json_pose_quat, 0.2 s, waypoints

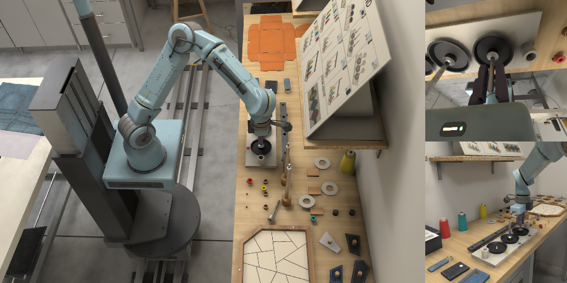R 524 -55 70, 0 1 -100, 8 -100 -1, 14. Base. Camera 535 -960 1169, -13 63 -77, 99 8 -10
{"arm": {"position": [0.524, -0.055, 0.070], "rotation": [0.003, -0.999, -0.040, 0.001], "gripper": 0.014}, "base": [0.000, 0.000, 0.000]}

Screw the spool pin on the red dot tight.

{"arm": {"position": [0.529, -0.053, 0.071], "rotation": [0.000, -0.878, -0.479, -0.002]}, "base": [0.000, 0.001, 0.000]}
